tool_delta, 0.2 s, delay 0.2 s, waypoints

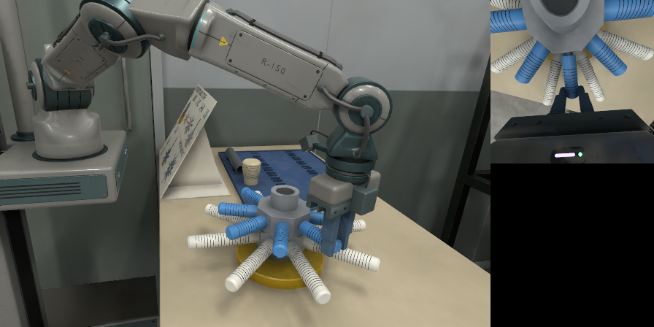R 154 288 453, -1 100 3, 80 -1 59, 22. Base. Camera 391, 1 33 94, 100 -4 0

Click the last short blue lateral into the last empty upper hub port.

R511500501500501502478 B500500499
